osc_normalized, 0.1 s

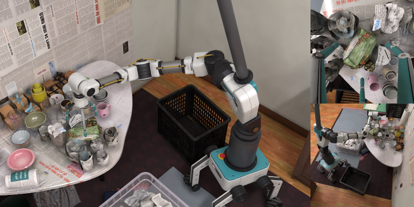R 809 -355 695, 6 -1 -100, -11 -99 0, 167, tips 0 -91 200, 77 45 201, -77 45 201. Base. Camera 962 1103 2251, -26 -66 -71, -93 37 -1

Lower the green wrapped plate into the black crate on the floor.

[0.006, -0.005, -0.073, 0.000, 0.000, 0.000, -0.89, 0.000, 0.012, 0.003, -0.012, -0.009, 0.009, 0.012, -0.009, 0.009, 0.000, 0.000, 0.000]
